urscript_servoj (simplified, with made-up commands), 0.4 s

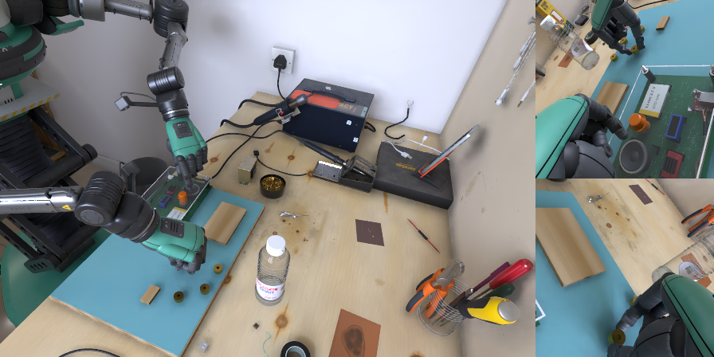R joints 61 22 -47 64 52 -58 -8, 673 -118 33, 1 0 -100, 84 54 0, 5, tips 15 31 125, 16 59 126, 6 44 67, -10 42 59, -21 40 54. L joints 84 44 -91 104 56 -49 35, 540 61 66, 1 -1 -100, -82 57 -1, 32, tips 15 -14 124, 16 -79 126, 6 -43 74, -10 -40 66, -22 -39 60. Torso joints 217. Base. Camera 926 -399 558, -27 72 -64, 91 41 7
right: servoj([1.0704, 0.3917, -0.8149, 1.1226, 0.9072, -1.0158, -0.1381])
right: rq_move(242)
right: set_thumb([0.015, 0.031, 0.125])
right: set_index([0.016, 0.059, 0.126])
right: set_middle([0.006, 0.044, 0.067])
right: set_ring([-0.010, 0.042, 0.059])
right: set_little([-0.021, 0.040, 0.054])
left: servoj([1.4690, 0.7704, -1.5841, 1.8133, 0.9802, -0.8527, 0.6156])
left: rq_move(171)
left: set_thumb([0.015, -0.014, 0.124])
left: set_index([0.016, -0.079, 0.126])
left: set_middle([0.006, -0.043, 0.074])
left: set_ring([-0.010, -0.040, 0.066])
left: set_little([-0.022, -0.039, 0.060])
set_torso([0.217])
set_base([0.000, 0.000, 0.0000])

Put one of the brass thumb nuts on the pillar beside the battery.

right: servoj([1.1081, 0.4177, -0.8282, 1.1682, 0.9296, -1.0625, -0.1045])
right: rq_move(254)
right: set_thumb([0.016, 0.041, 0.123])
right: set_index([0.017, 0.051, 0.124])
right: set_ring([-0.010, 0.042, 0.058])
left: servoj([1.4665, 0.7695, -1.5854, 1.8107, 0.9786, -0.8499, 0.6156])
left: set_thumb([0.016, -0.014, 0.124])
left: set_little([-0.021, -0.039, 0.060])
set_torso([0.218])
set_base([0.000, 0.000, 0.0001])
